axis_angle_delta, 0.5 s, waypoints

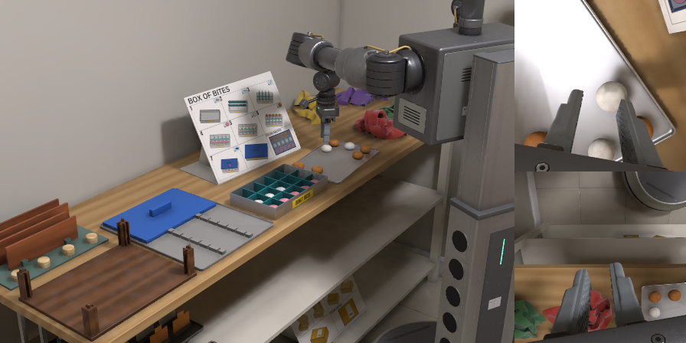R 381 -280 317, 1 0 -100, -62 78 0, 20. L 589 114 69, -1 0 -100, 94 -33 -1, 34. Camera -1438 1388 991, 82 -41 -41, -45 -89 -1

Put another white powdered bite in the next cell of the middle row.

right position: 0.0 0.1 0.0; rotation: -0.42 0.29 -0.86 0.3
left position: 1.2 -1.5 -1.3; rotation: 0.51 -0.37 -0.78 0.5
